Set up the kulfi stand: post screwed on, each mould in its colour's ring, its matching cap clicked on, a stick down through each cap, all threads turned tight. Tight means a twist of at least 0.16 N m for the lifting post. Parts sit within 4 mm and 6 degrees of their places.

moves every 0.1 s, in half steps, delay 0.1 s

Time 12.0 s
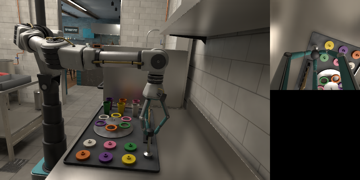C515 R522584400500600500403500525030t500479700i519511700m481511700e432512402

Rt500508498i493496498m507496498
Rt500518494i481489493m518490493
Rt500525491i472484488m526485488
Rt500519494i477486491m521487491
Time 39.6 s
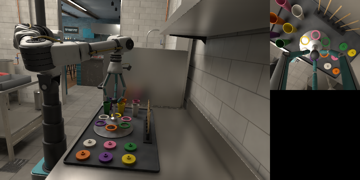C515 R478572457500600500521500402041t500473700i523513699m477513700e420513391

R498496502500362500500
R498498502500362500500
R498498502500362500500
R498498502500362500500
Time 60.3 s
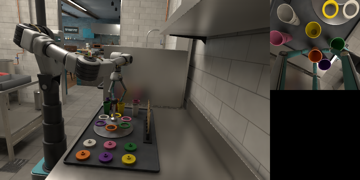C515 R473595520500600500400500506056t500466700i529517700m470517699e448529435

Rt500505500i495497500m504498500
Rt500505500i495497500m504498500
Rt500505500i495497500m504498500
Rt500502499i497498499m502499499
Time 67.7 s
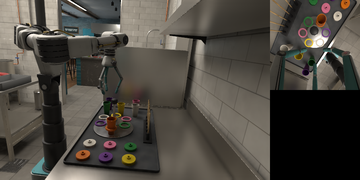C515 R466570481500600500400500506069t500459699i535520700m464520699e433509402

R473568594
R475560586
R478550571
R483538555
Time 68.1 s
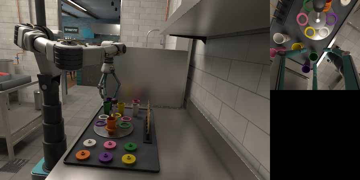C515 R462581496500600500400500506069t500459699i535520700m464520699e440516413

R490522535
R495510516
hold
hold
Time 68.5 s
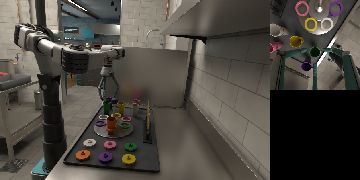C515 R460585502500600500400500506069t500459699i535520700m464520699e442518416

hold
hold
R498522502t500505500i495497500m504498500
R498546502
R498556502t500505500i495497500m504498500
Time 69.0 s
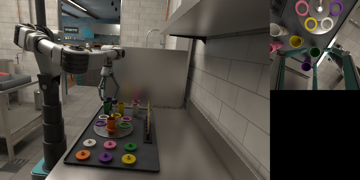C515 R460587502500600500400500506064t500462699i533519700m466519699e441520416

R498546502t500505500i495497500m504498500e492516496
R498528502t500505500i495497500m504498500
Rt500505500i495497500m504498500
Rt500505500i495497500m504497500
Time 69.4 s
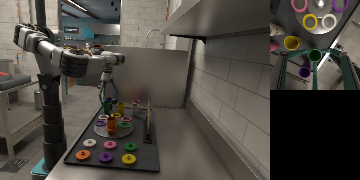C515 R460595502500600500400500506051t500468699i527515700m471517700e440522416

Rt500505500i495497500m504497500
Rt500505500i495497500m504497500
Rt500503499i495498498m504498499
Rt500505498i492495497m508496498
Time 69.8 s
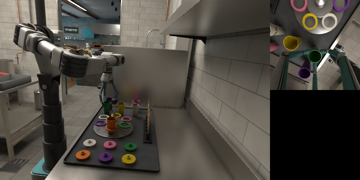C515 R460595502500600500400500506044t500472700i523514700m474515700e440522416

hold
R498490502
R498478502i493496498
R498458502
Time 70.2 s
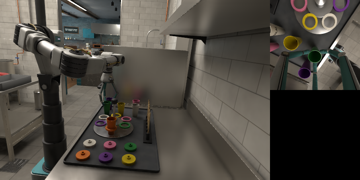C515 R461594502500600500400500506043t500472699i523513699m474515700e440521416

R498440502
R508422494
R525410481
R548416461
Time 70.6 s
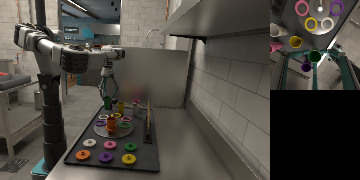C515 R462583501500600500400500506043t500472699i523513699m474515700e441516415

R569438442
R584460429
R592474421
R594480419
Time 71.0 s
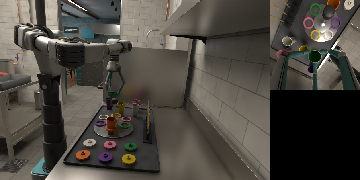C515 R475574490499600501400499506043t500472699i523513699m474515700e439511409

R596482419
R589484415
R579490405
R556500395
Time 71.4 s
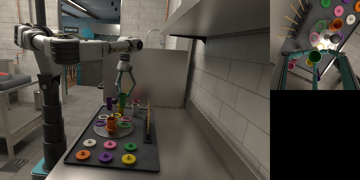C515 R491572475499600501400499506043t500472699i523513699m474515700e436508406

R532512386
R508522385
R494528392
R489532414
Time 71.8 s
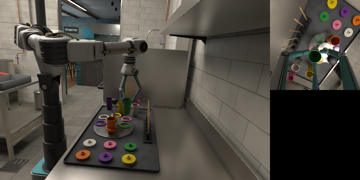C515 R495575455499600501400499506043t500472699i523513699m474515700e428509397

R491534440498500498500
R494530466
hold
R498506496
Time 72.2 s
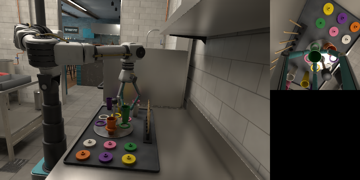C515 R494580447500600500400500506043t500472699i523513699m474515700e423510393

hold
hold
hold
R498514502
R498530502
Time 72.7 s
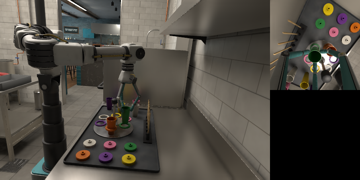C515 R494581447500600500400500506043t500472699i523513699m474515700e423511393

R498546502
R498550502
R498544502e496510498
R498536502e496510498
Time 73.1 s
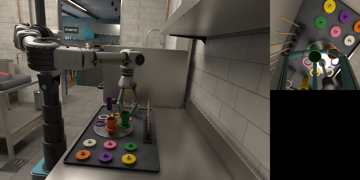C515 R494590447500600500400500506043t500472699i523513699m474515700e423514394

R498522502e496506498
R498514502
hold
hold
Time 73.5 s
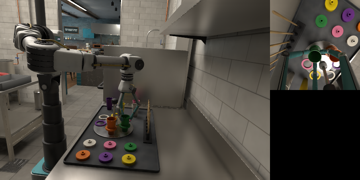C515 R494593447500600500400500506043t500472699i523513699m474515700e423514394

hold
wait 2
R498498502500498500500t500503500i495497499m506497498
R498498502500496500500t500501500i498499500m502499500
Rt500499500i501500500m499500500
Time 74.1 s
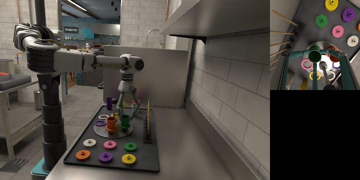C515 R494593447500600500400500505044t500472699i523513700m474515699e423514394

R496496502i501501500m499501500
R496490502t500498500i501501500m498501500
R498482502t500498500i502501500m498501500
R498466502t500494500i506504500m495503500
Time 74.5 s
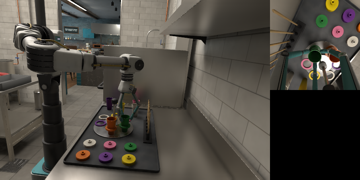C515 R494592447500600500400500504048t500470699i525514700m472516700e422514394

R500456508t500489500i511506500m491505500
R506458530500502500500t500491500m493504500
R515466559
R525472593500502500500
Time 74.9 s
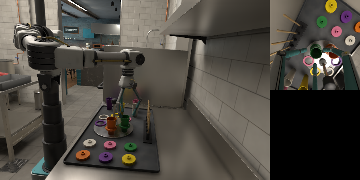C515 R495586450500600500400500505069t500459699i536520700m464521700e425512395

R534472616500502500500
R531472630
R521474635
R491482633
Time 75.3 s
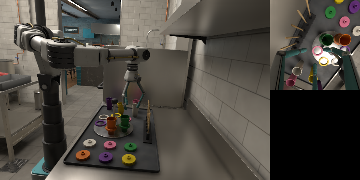C515 R500582470500600500400500506070t500459699i536520700m464521700e437512408

R461492626
R430500618
R412506611
R404510608
